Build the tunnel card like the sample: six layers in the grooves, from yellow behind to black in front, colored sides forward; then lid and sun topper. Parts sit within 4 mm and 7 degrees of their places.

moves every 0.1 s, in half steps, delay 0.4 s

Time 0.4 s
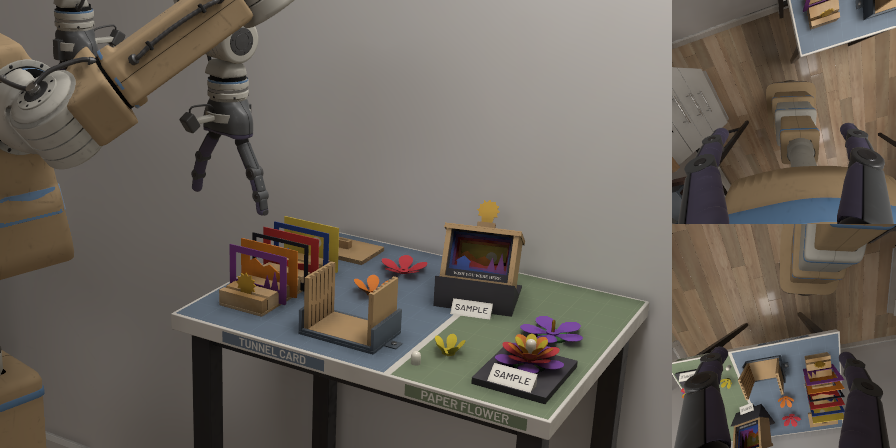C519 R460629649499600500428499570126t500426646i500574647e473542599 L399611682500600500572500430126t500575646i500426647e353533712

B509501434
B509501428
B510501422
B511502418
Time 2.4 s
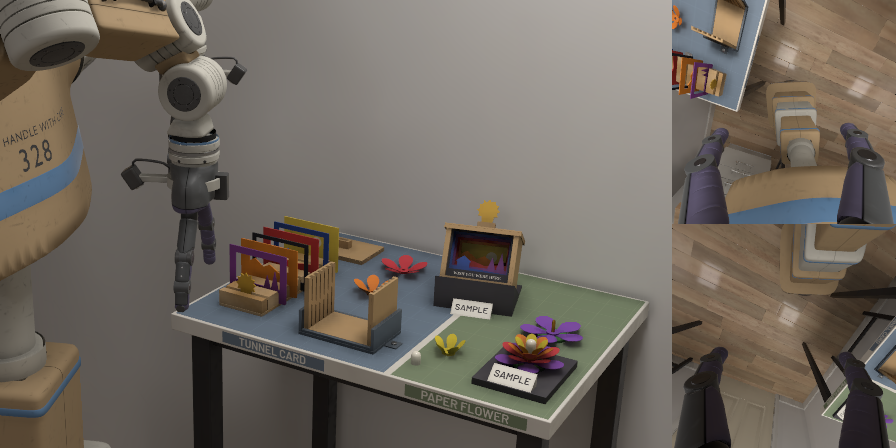C519 R457629568500600501512499599126t500426646i500574647e425542528 L447611637500600500488500401126t500575646i500426647e442533692

L499498504500498500500t500499500i500501500
L502504515500490500500t500488500i500512500e501498514
L509510529497482500500e500496530
L514514545497472500500t500489500i500511500e497494546
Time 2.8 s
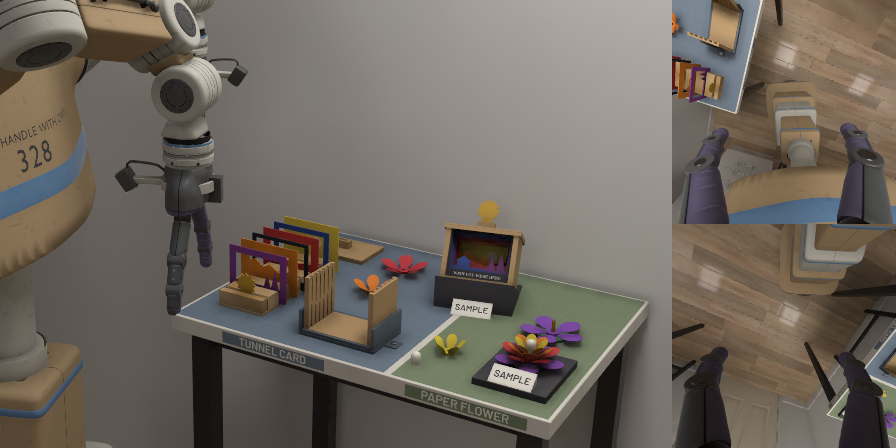C519 R456629566500600501514499599126t500426646i500574647e422542526 L447611636500600500486500401126t500575646i500426647e444533690

L517516553497466500500t500493500i500510500e502500552
L517518556497462500500t500494500i500511500e510510555
L517520556496462502500t500495500i500511500e516520554
L519520557499460501500t500494500i500511500e513522555
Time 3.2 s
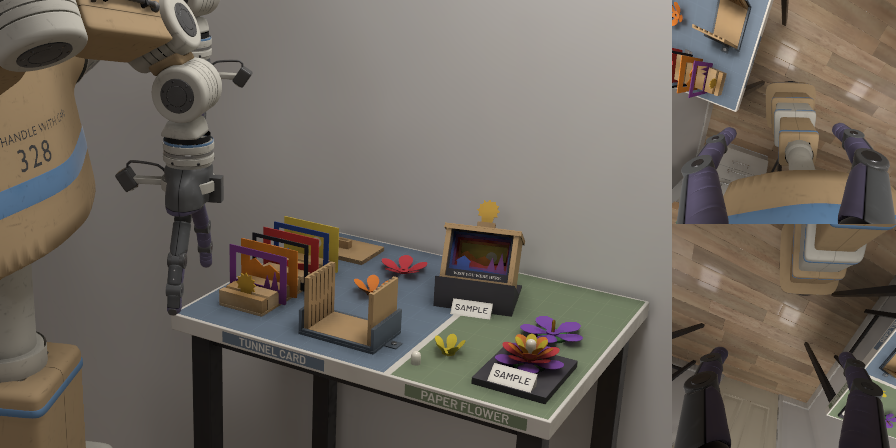C519 R456629566500600501514499599126t500426646i500574647e423542526 L449612639500600499494499400110t500564646i500437647e444532693

L519520557499460501500t500493500i500511500e509522553
L516520554497462500500t500493500i500511500
L516520554497464500500t500492500i500511500
L517520556497462500500t500492500i500512500
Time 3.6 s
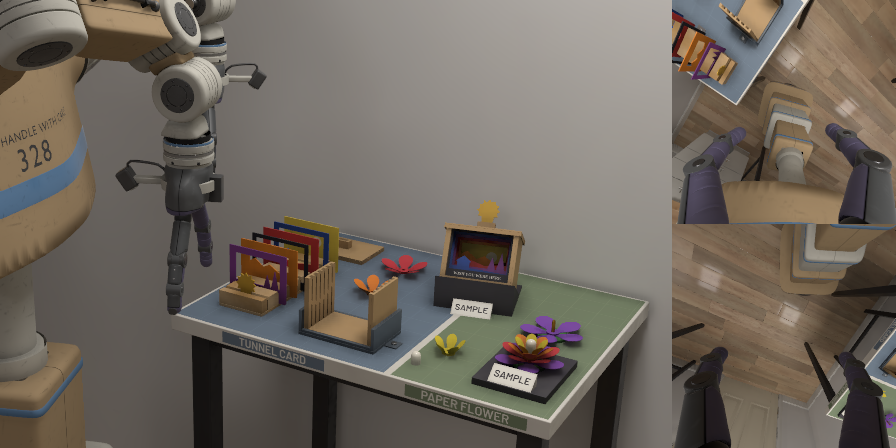C519 R456629566500600501514499599126t500426646i500574647e423542526 L453617651499600497522497402091t500556646i500448647e446534705

L519520554499462501500t500492500i500512500
L519520554499462501500t500492500i500512500
L519518554497462500500t500492500i500513500
L519520557499460499500t500489500i500513500e488518546
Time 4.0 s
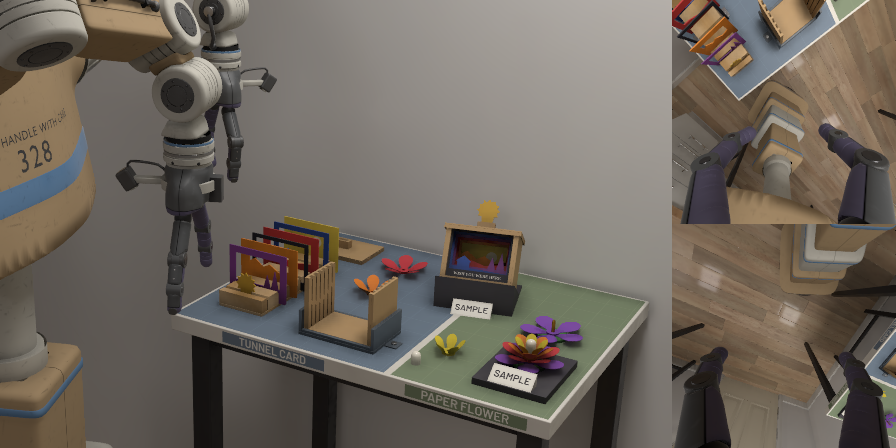C519 R456629566500600501514499599126t500426646i500574647e422542526 L457621662500600495548496412070t500548646i500461647e447538717

L517520556500462500500t500488500i500511500e482506541
L517518553499462501500t500487500i500506500e482508538
L517518553497462500500t500487499i500504499
L519520554497462500500t500496499i500503499
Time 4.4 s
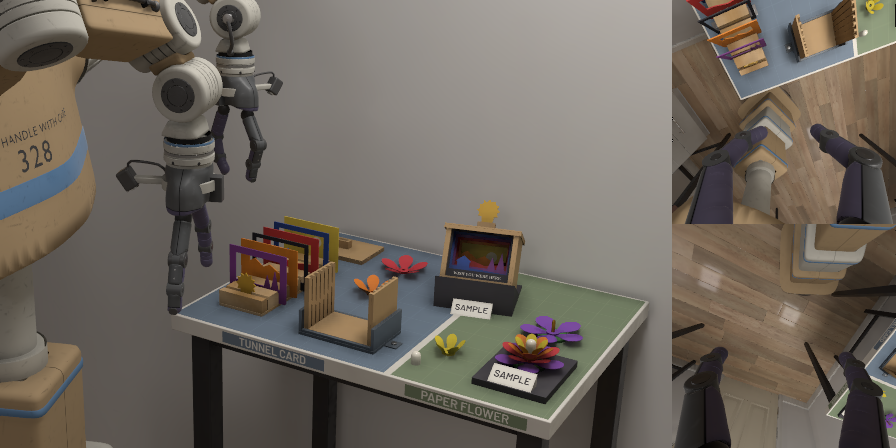C519 R456629566500600501514499599126t500426646i500574647e422542526 L462626673500600493570494429046t500538646i500475647e446544728

L517518553497462500500t500492497i500514495
L519518554497462500500t500495500i500501500
L517520553500462500500t500497501i500498501
L517520553500460500500t500498501
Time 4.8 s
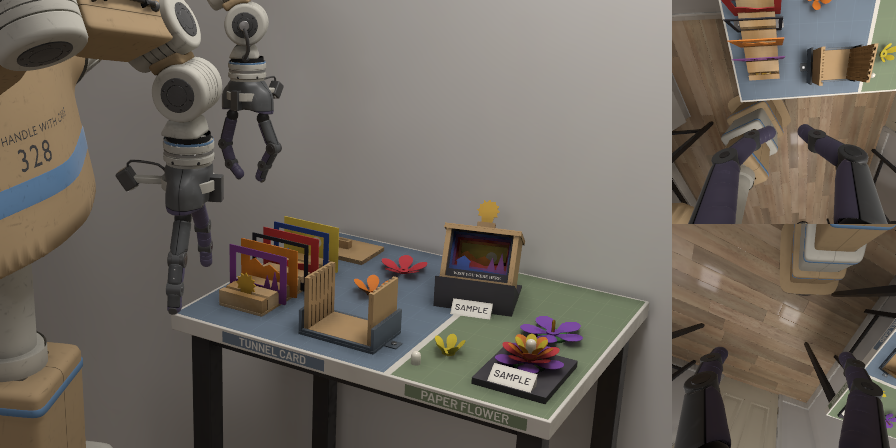C519 R456629567500600501514499599126t500426646i500574647e423542526 L466630685502600491587494451023t500522646i500483647e442547737

L518518551499460499500
L517518553497462500500
L519520554497462500500t500499500
L519520554499462501500
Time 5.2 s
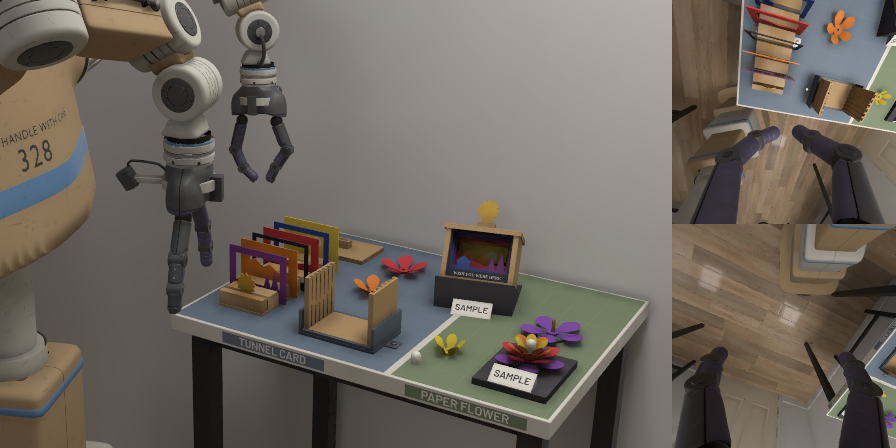C519 R456629567500600501514499599126t500426646i500574647e423542526 L470635696504599490597494476015t500518646i500486646e439553746

L517518553500462500500e487516518
L517518550499462499500e487514515
L518518551497460500500e487516515
L517518553497460500500e489526515
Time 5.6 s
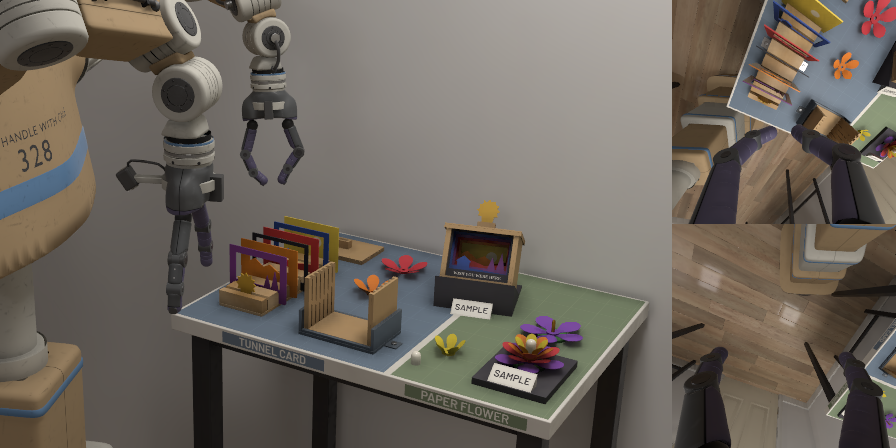C519 R456629567500600501514499599126t500426646i500574647e423542526 L474640707506599489600495505016t500517646i500484647e435559753

L517518553499462501500
L518518551500462500500
L518518551499462499500
L517518550499462499500
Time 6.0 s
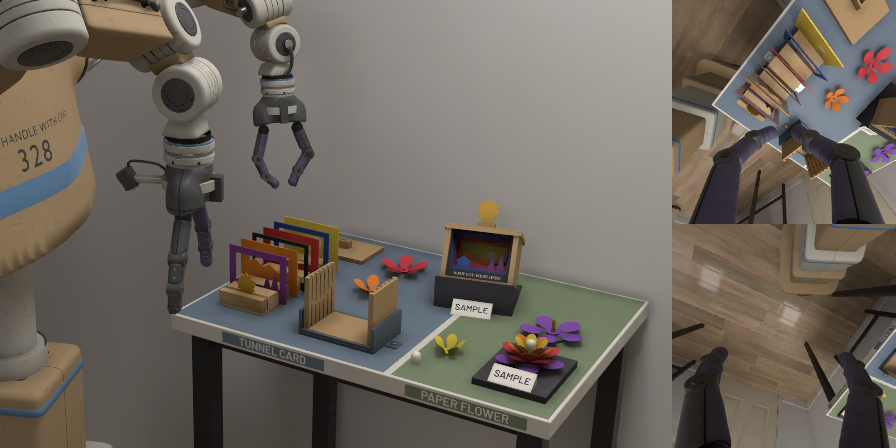C519 R456629567500600501514499599126t500426646i500574647e423542526 L479644719508599489595496532015t500516646i500484647e431563757

L517518553497462500500
L518518551499462501500
L517522553499460501500
L518528551499462499500
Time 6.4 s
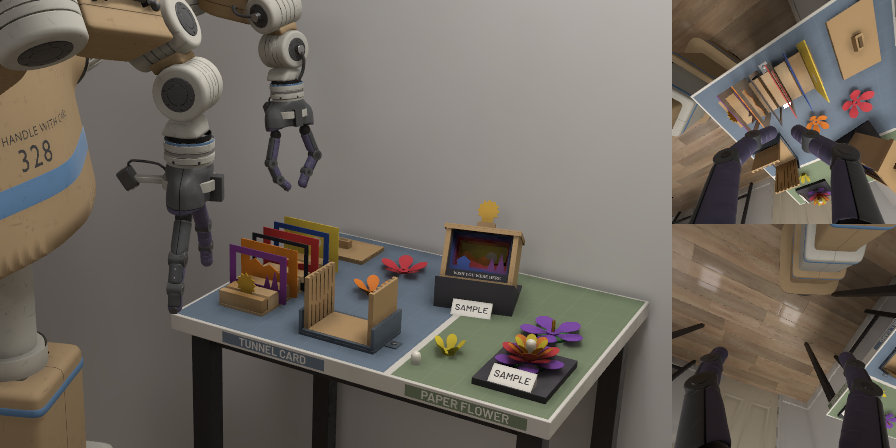C519 R456629567500600501514499599126t500426646i500574647e422542526 L483649730510599490582497556015t500516646i500484647e429568760

L517536550499464499500
L510548533500474500500
L504556517500486500500
L500554503e510530498
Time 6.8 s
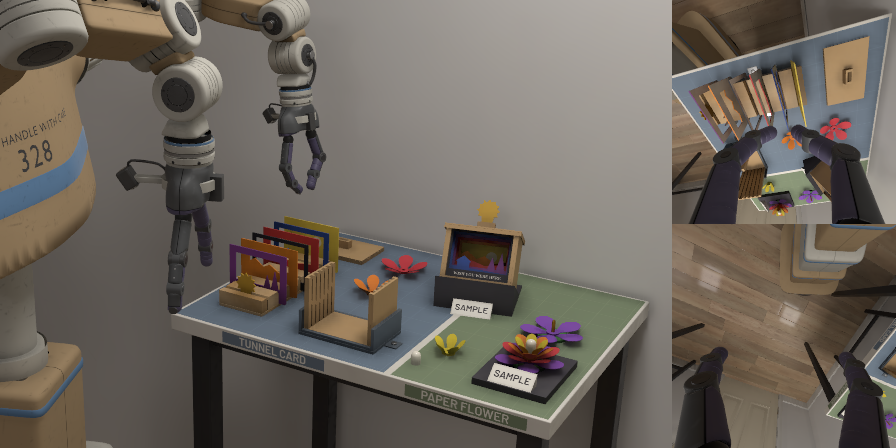C519 R456629567500600501514499599126t500426646i500574647e422542526 L487654741511599491564500577016t500516646i500484647e429571761

L497546500e508532500
L496538499e508522497
L497532497
L497520497
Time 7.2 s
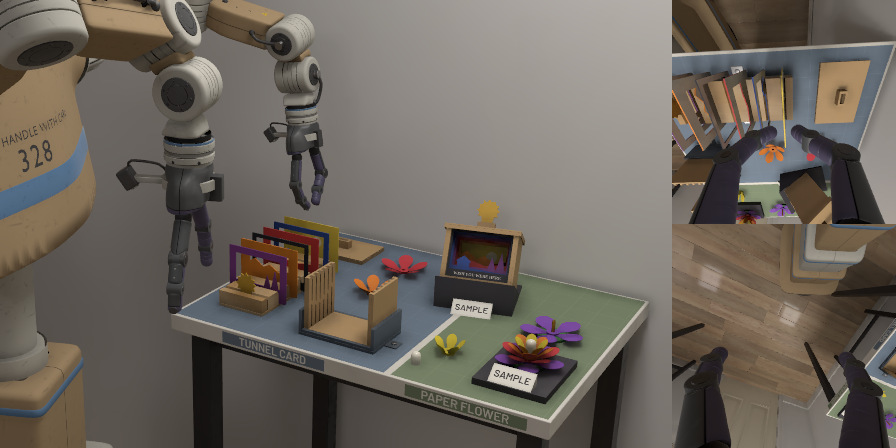C519 R456629567500600501514499599126t500426646i500574647e422543526 L490665748512599492551501586016t500516646i500484647e430575760

hold
L499496499
hold
hold
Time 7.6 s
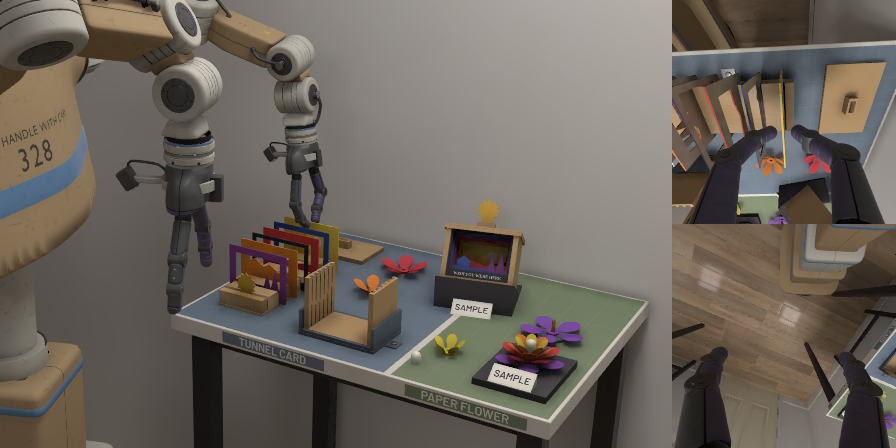C519 R456629567500600501514499599126t500426646i500574647e423543526 L490673747513599492551500586016t500516646i500484647e432580760

hold
hold
L497494497
L496492496
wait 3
L497500497t500496500i500505500
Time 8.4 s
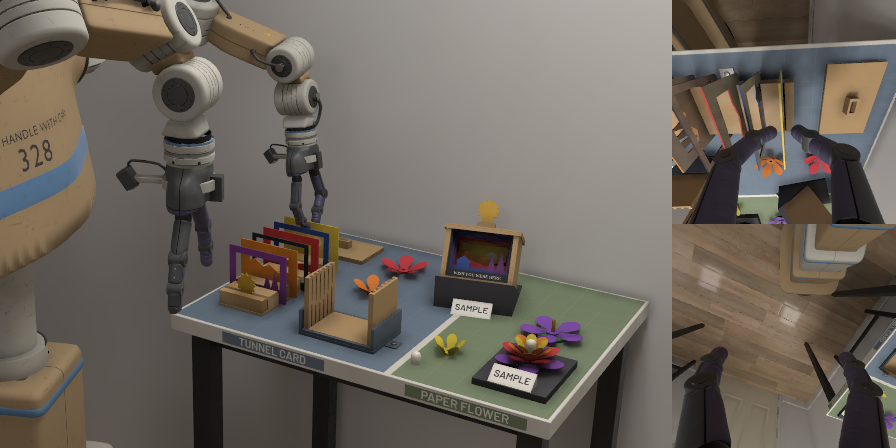C519 R456629567500600501514499599126t500426646i500574647e423542526 L490673748513599492551500586016t500516646i500484647e432580760

L497502497
L497500497t500496500i500505500
Lt500496500i500506500
Lt500496500i500505500
Lt500496500i500506500
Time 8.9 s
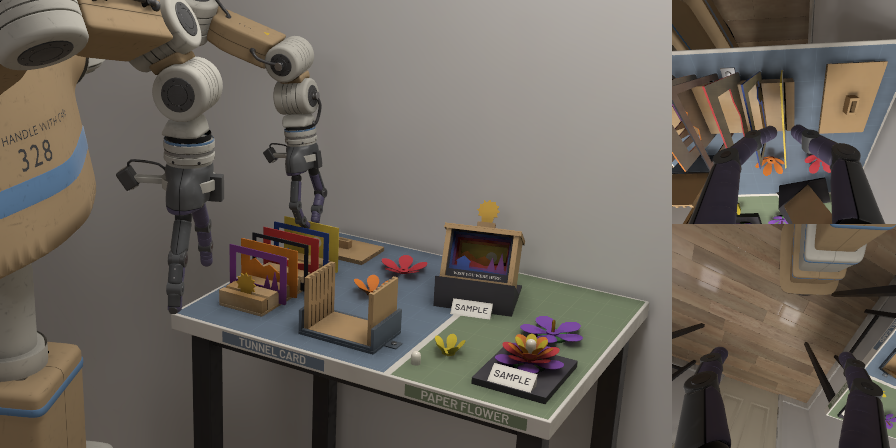C519 R456629567500600501514499599126t500426646i500574647e423542526 L490673747513599492551500586015t500516646i500485647e432580760

Lt500496500
L497492497t500499500i500502499
L501470496t500496498i500507496
L505444494t500492496i500514493
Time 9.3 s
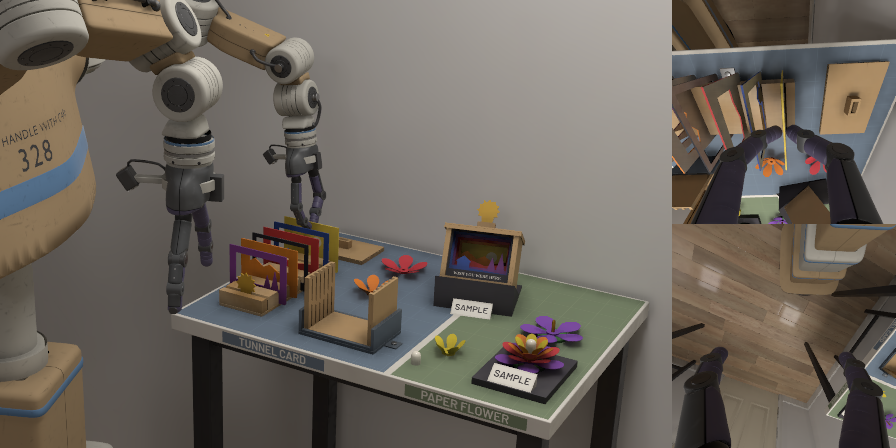C519 R456629567500600501514499599126t500426646i500574647e423542526 L490674747513599492551500586002t500510646i500491647e432580760

L508416491t500490495i500517492
L511398485i500515492
L517396469t500490495i500515492
L521410452500500500500
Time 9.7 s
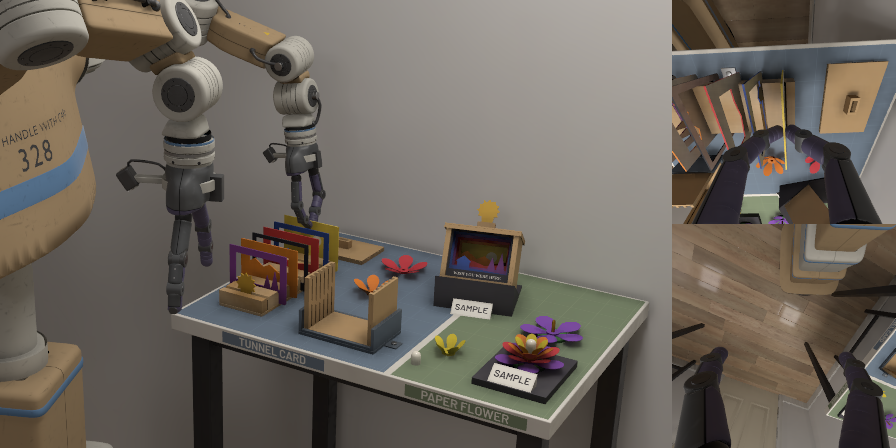C519 R456629567500600501514499599126t500426646i500574647e423542526 L490672747513599492551500586000t500509646i500493647e432579760

L526434426i500515493
L527462406499500499500e544466456
L527486395e545468452
L527498395497498497500e548482449
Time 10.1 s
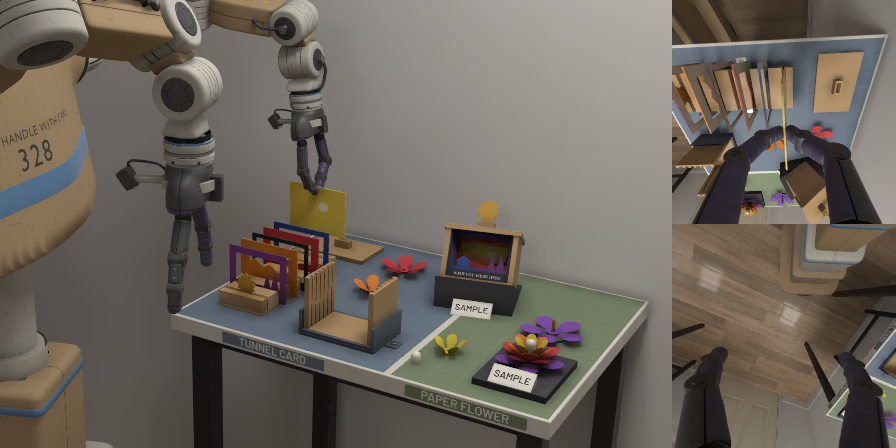C519 R456629567500600501514500599126t500426646i500574647e422542526 L493653744514599492551500586000t500508645i500495646e432573759

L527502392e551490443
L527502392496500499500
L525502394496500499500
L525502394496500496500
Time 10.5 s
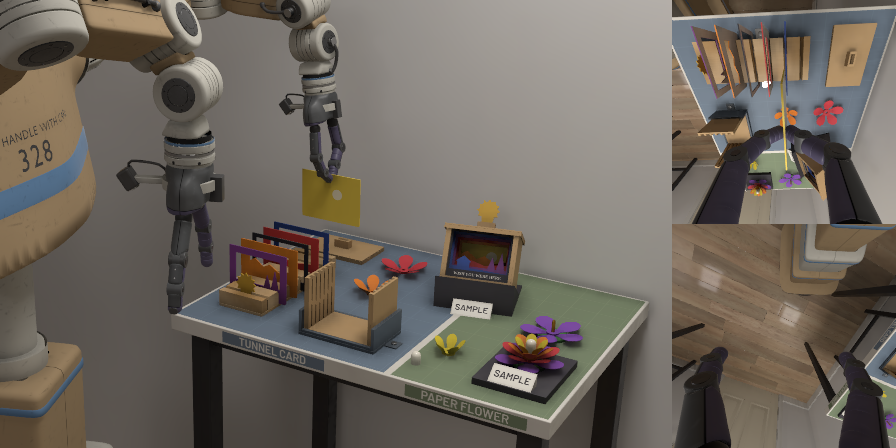C519 R456629567500600501514500599126t500426646i500574647e423542526 L499645727514599492551500586000t500508645i500494646e439566752

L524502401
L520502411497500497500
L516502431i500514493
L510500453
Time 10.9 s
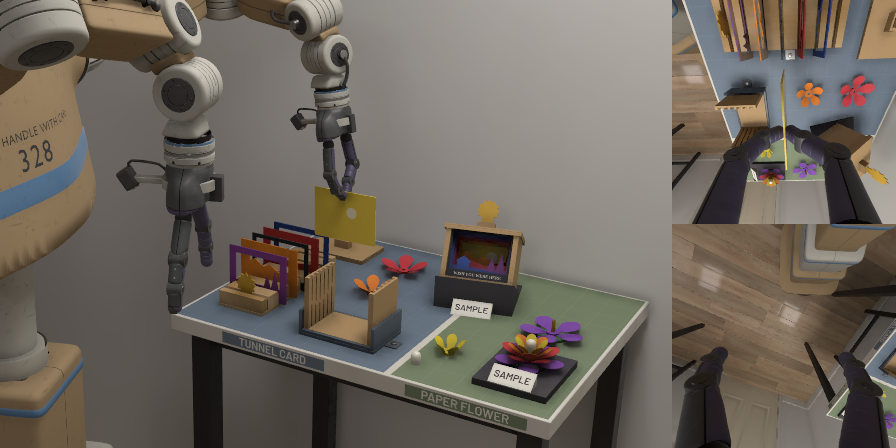C519 R456629567500600501514500599126t500426646i500574647e423542526 L505646705515598490550501587000t500508645i500494646e450565740

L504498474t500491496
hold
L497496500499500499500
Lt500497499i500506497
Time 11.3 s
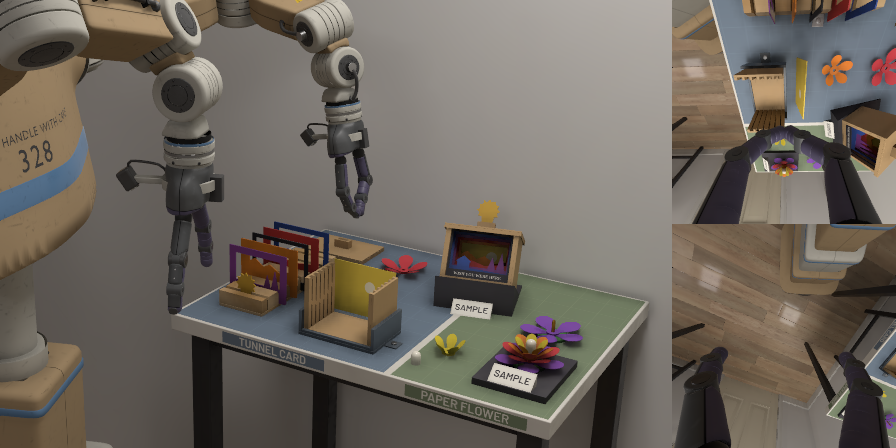C519 R456629566500600501514499599126t500426646i500574647e422542526 L510647687516598488550502587000t500507645i500496646e457566727

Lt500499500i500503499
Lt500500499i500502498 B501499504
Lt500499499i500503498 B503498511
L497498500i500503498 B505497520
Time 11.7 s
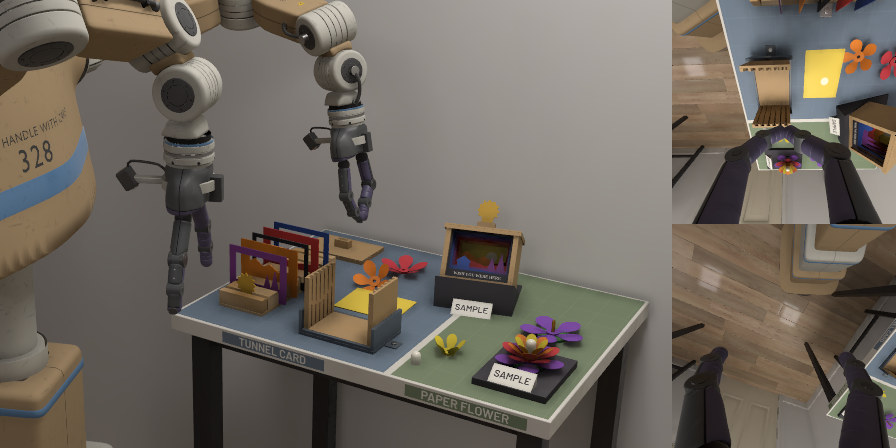C519 R456629567500600501514499599126t500426646i500574647e422542526 L511647684517598488550502587000t500507645i500496646e458566725

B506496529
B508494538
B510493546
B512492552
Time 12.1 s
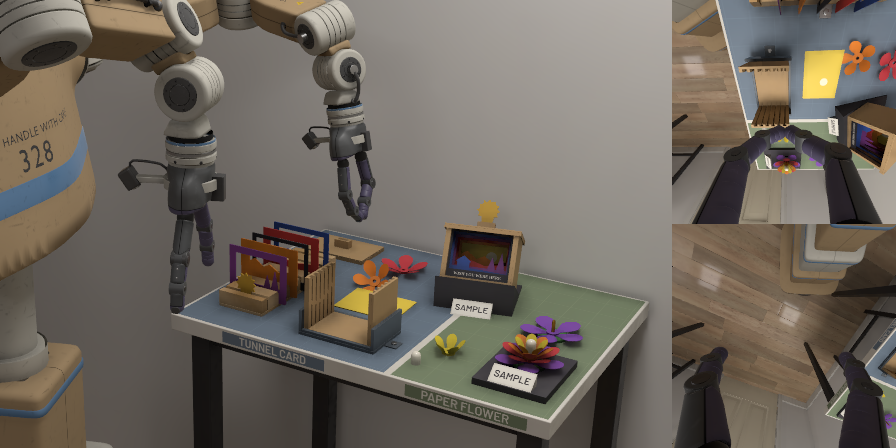C519 R457629567500600501513499599126t500426646i500574647e424542526 L511647685517598488549502587000t500508645i500495646e457566726

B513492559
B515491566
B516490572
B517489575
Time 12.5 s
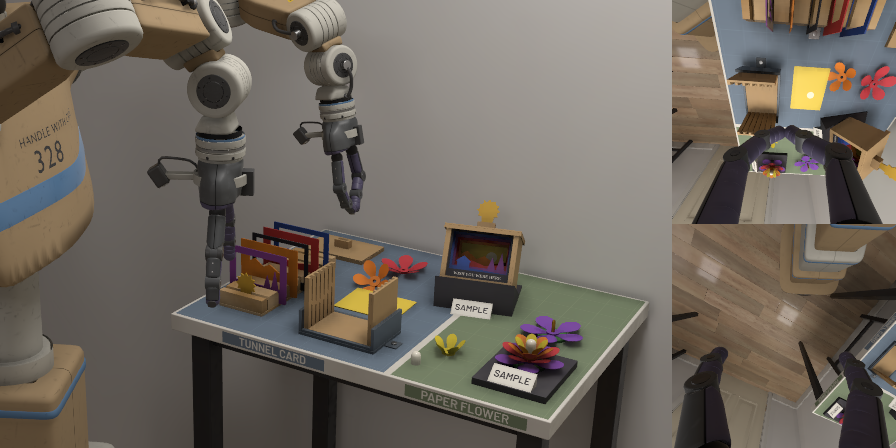C519 R467629573500600501503499600126t500426646i500574647e438542529 L507647696518598490540502592000t500508645i500495646e450566731

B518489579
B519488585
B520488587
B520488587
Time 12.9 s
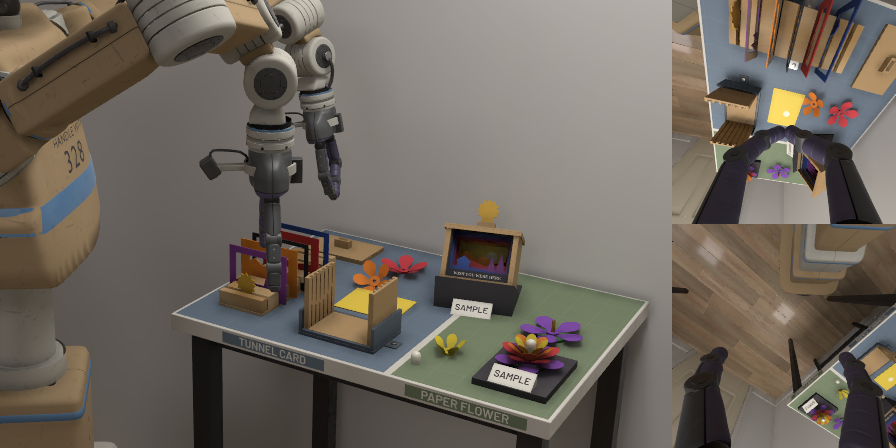C519 R481629587499600500484499599126t500426646i500574647e461542538 L499647715520598493522502598000t500508645i500495646e435566738

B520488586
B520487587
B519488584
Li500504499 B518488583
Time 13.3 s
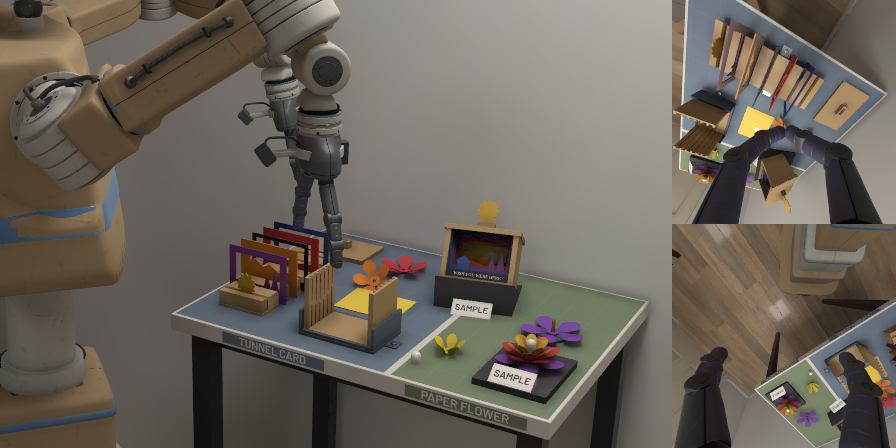C519 R496629607499600500461499592126t500426646i500574647e487542555 L482647735521598498498502600000t500508645i500495646e415566744

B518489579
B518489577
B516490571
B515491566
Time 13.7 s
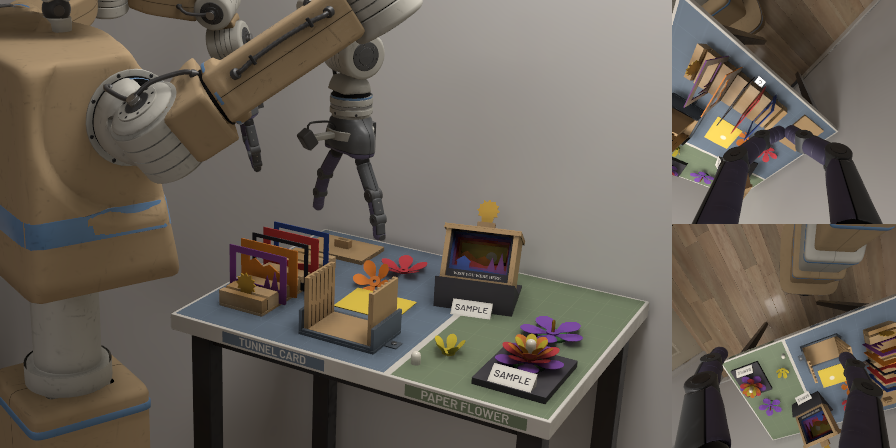C519 R506629631499600500440499580126t500426646i500574647e510542579 L461647753521598503474502596000t500508645i500495646e394566744

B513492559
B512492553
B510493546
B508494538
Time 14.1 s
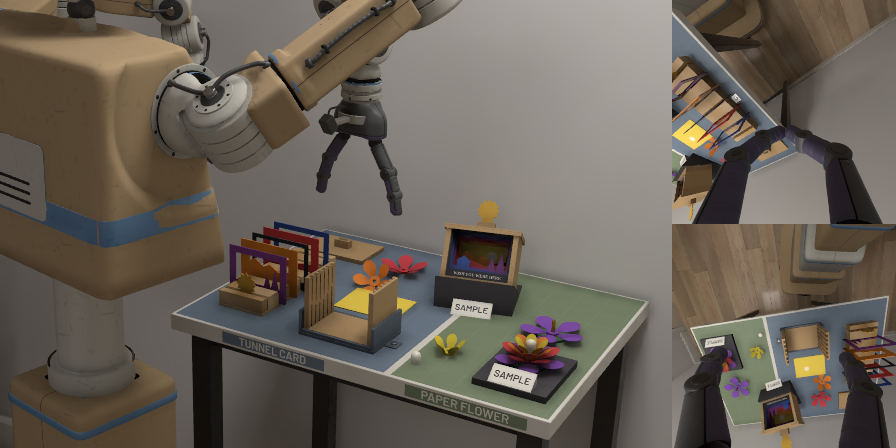C519 R509629654499600500424499565126t500426646i500574647e525542604 L439647763519598508453502588000t500509645i500495646e375566740

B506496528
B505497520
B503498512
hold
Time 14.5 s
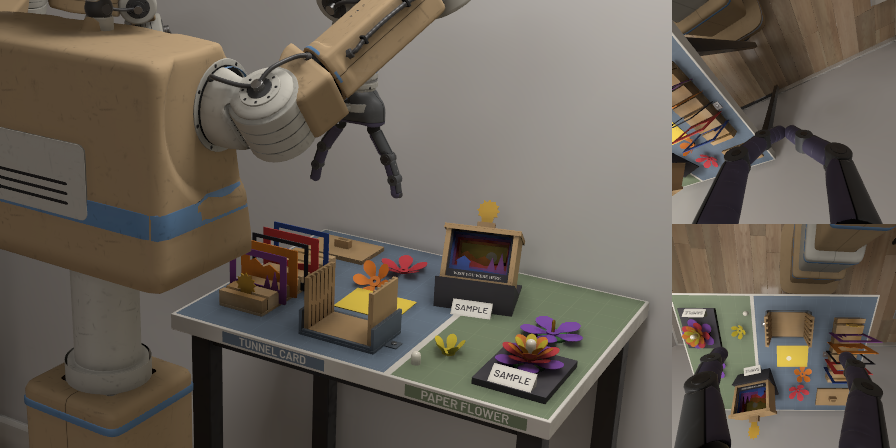C519 R508629671499600500414500552126t500426646i500574647e532542624 L422647767518598511440502580000t500509645i500495646e363566734

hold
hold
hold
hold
